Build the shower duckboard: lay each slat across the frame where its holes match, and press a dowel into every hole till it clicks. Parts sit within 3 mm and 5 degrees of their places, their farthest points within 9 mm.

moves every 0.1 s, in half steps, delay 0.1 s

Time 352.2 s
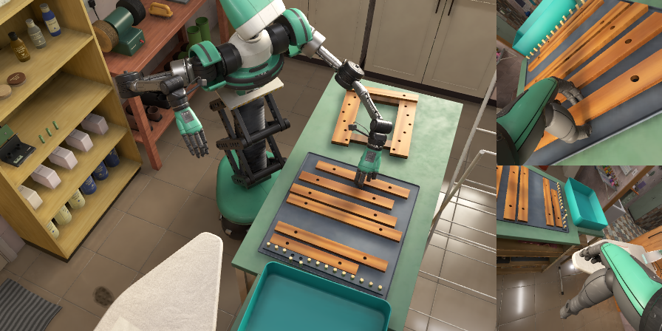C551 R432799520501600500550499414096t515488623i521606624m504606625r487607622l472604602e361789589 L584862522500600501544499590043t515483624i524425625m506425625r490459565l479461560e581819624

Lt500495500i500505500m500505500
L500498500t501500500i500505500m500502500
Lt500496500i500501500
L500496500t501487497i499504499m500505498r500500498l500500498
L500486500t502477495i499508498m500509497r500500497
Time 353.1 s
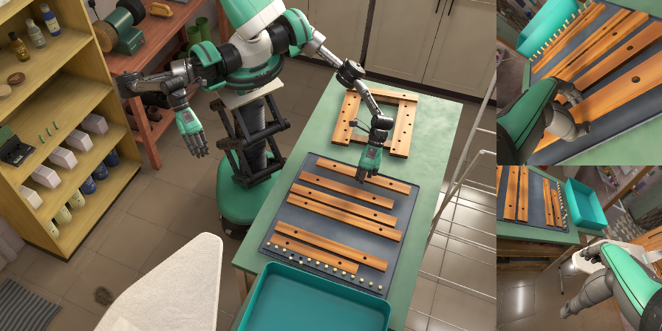C551 R432799520501600500550500414096t515488623i521606624m504606625r487607622l472604602e361789589 L584854522500600500544500590035t515479624i524429625m507428625r490459561l479461556e582816624

L500458500t502477494r500499497l500500498e507480499
L500476500l500500498e507486499
Le504494502
L498498501r500499497l500499498
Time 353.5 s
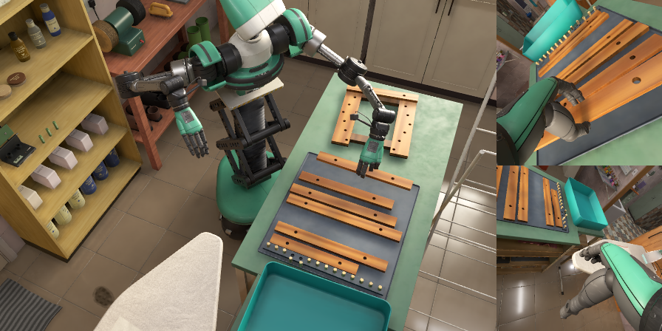C551 R432799520501600500550500414096t515488623i521606624m504606625r487607622l472604602e361789589 L584849522500600501544499590035t515479624i524429625m507428625r490459559l479460553e584814624

hold
L500498500
hold
Lt503477494r500499499l500499499 B499502501
B494506504
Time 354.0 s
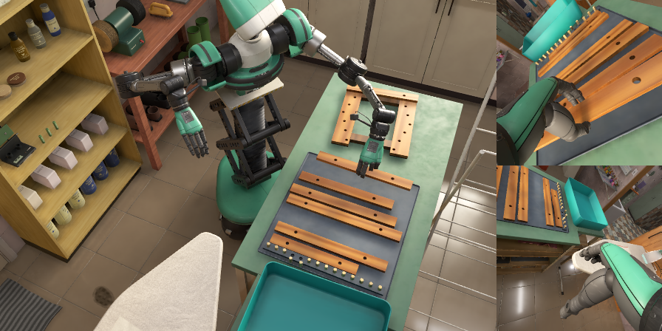C551 R432799520501600500550499414096t515488623i521606624m504606625r487607622l472604602e361789589 L584849522500600500544499590035t515479624i524429625m507428625r490458556l478459552e584814624

B488513508
B482521513
B476528517
B471532520
